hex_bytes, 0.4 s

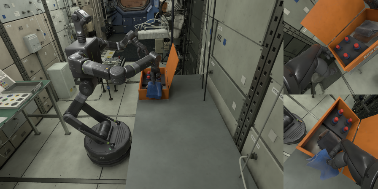R 46 651 1155, -2 94 -35, 7 35 93, 1, tips 14 30 125, 17 46 124, 5 45 125, -10 43 56, -22 42 51. L -33 575 1535, 0 100 0, -97 0 24, 40, tips 15 -19 124, 24 -74 125, 6 -74 125, -10 -40 66, -21 -39 60. Base. Camera 797, -4 55 84, 100 7 0

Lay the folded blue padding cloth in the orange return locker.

7F49A779E99980B7FCFFF8008008008008008008008008008008008008008008007FA801802800800800963800800800800800800800800800800800800800800800800800800
